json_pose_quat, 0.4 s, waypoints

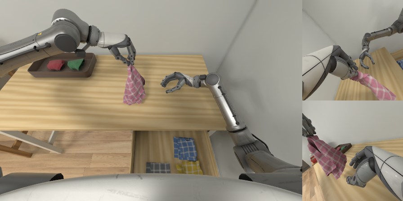R 573 -79 987, -35 82 -46, 91 40 3, 35, tips 14 25 134, 25 77 135, 7 76 135, -11 78 132. L 566 91 1164, 10 -30 -95, -28 91 -31, 0, tips 17 -42 135, 26 -56 136, 7 -55 137, -11 -51 131. Base. Head 0 56. Camera 127 1 1522, 56 0 -83, 0 -100 0
{"right": {"position": [0.573, -0.079, 0.987], "rotation": [0.429, -0.459, -0.720, -0.295], "gripper": 0.035, "thumb": [0.014, 0.025, 0.134], "index": [0.025, 0.077, 0.135], "middle": [0.007, 0.076, 0.135], "ring": [-0.011, 0.078, 0.132]}, "left": {"position": [0.566, 0.091, 1.164], "rotation": [0.025, -0.148, 0.976, -0.157], "gripper": 0.000, "thumb": [0.017, -0.042, 0.135], "index": [0.026, -0.056, 0.136], "middle": [0.007, -0.055, 0.137], "ring": [-0.011, -0.051, 0.131]}, "base": [0.000, 0.000, 0.000], "head": [0.001, 0.976]}

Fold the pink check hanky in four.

{"right": {"position": [0.573, -0.074, 0.988], "rotation": [0.440, -0.434, -0.733, -0.283], "thumb": [0.015, 0.025, 0.134], "index": [0.025, 0.076, 0.135], "middle": [0.007, 0.077, 0.135]}, "left": {"position": [0.560, 0.083, 1.162], "rotation": [0.012, -0.059, 0.987, -0.152], "thumb": [0.019, -0.060, 0.129], "index": [0.023, -0.047, 0.132], "middle": [0.006, -0.047, 0.133], "ring": [-0.011, -0.052, 0.131]}}
